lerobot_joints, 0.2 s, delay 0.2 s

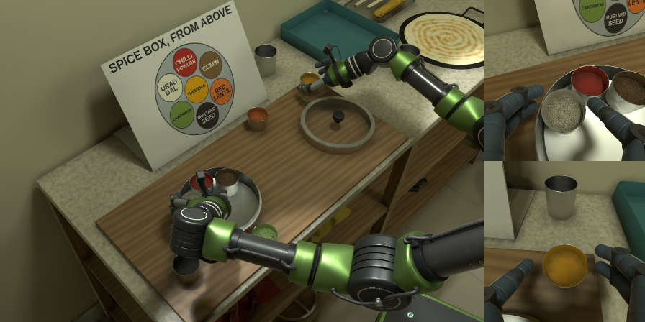R joints 19 8 93 46 -66 54, 674 -347 67, 76 -23 -61, -20 -97 12, 75, tips 0 -47 145, 12 46 146, -12 46 146. L joints 13 29 63 58 -95 19, 737 190 77, 67 -44 -59, -62 -78 -13, 58, tips 0 38 145, 12 -33 146, -12 -41 147. Torso joints 649. Camera 304 726 990, 32 -57 -76, -87 -48 -1
{"right_j1.pos": 19.3, "right_j2.pos": 7.9, "right_j3.pos": 93.2, "right_j4.pos": 45.8, "right_j5.pos": -66.0, "right_j6.pos": 53.7, "right_grip.pos": 60, "right_thumb_x.pos": 0.0, "right_thumb_y.pos": -46.9, "right_thumb_z.pos": 145.5, "right_index_x.pos": 11.5, "right_index_y.pos": 45.6, "right_index_z.pos": 146.2, "right_middle_x.pos": -11.5, "right_middle_y.pos": 45.6, "right_middle_z.pos": 146.2, "left_j1.pos": 12.6, "left_j2.pos": 29.3, "left_j3.pos": 63.3, "left_j4.pos": 57.6, "left_j5.pos": -95.1, "left_j6.pos": 19.4, "left_grip.pos": 46, "left_thumb_x.pos": 0.0, "left_thumb_y.pos": 37.7, "left_thumb_z.pos": 145.1, "left_index_x.pos": 11.5, "left_index_y.pos": -32.8, "left_index_z.pos": 146.2, "left_middle_x.pos": -11.5, "left_middle_y.pos": -41.1, "left_middle_z.pos": 146.8, "t1.pos": 648.5}

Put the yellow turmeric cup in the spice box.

{"right_j1.pos": 19.4, "right_j2.pos": 7.7, "right_j3.pos": 92.6, "right_j4.pos": 46.1, "right_j5.pos": -65.5, "right_j6.pos": 53.1, "right_grip.pos": 60, "right_thumb_x.pos": 0.0, "right_thumb_y.pos": -47.2, "right_thumb_z.pos": 145.5, "right_index_x.pos": 11.5, "right_index_y.pos": 46.0, "right_index_z.pos": 146.2, "right_middle_x.pos": -11.5, "right_middle_y.pos": 46.0, "right_middle_z.pos": 146.2, "left_j1.pos": 15.8, "left_j2.pos": 20.5, "left_j3.pos": 86.7, "left_j4.pos": 58.7, "left_j5.pos": -99.0, "left_j6.pos": 35.1, "left_grip.pos": 49, "left_thumb_x.pos": 0.0, "left_thumb_y.pos": 40.2, "left_thumb_z.pos": 145.2, "left_index_x.pos": 11.5, "left_index_y.pos": -38.4, "left_index_z.pos": 146.2, "left_middle_x.pos": -11.5, "left_middle_y.pos": -40.1, "left_middle_z.pos": 146.8, "t1.pos": 648.5}
